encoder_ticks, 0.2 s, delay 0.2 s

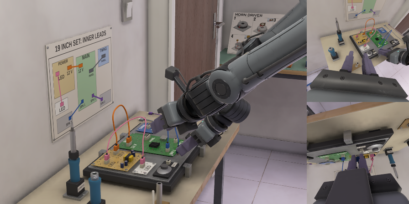R joints 46 2 -91 86 -29 -88 -56, 446 104 96, 70 -7 -71, 10 100 0, 12. L joints 1 97 -38 123 -1 3 -109, 448 329 251, 63 -52 -57, -64 -77 -1, 29. Torso joints 469. Base. Camera 169 1344 645, 27 -91 -30, -96 -28 0
2568,2071,1014,3026,1715,1051,1409,12,2055,3157,1616,3453,2037,2082,813,29,469,0,0,2048

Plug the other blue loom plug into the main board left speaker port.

2595,2038,994,2943,1729,1114,1407,0,2055,3157,1616,3453,2037,2082,813,29,469,0,0,2048
